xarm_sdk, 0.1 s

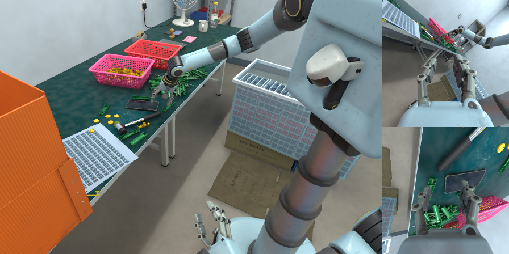R 354 -647 65, 25 -31 -92, 89 -31 34, 66. L 397 28 158, 1 -100 0, -75 -1 67, 40. Camera 576 346 744, -28 -72 -64, -94 33 5
right.set_servo_cartesian([353.8, -647.1, 65.1, 159.5, 11.5, 66.6])
right.set_gripper_position(537)
left.set_servo_cartesian([396.5, 27.8, 158.2, 90.0, -48.2, 0.4])
left.set_gripper_position(327)

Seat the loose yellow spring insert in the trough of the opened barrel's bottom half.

right.set_servo_cartesian([380.7, -625.4, 65.6, 158.6, 13.8, 74.9])
left.set_servo_cartesian([396.6, 27.9, 158.1, 90.0, -48.2, 0.5])
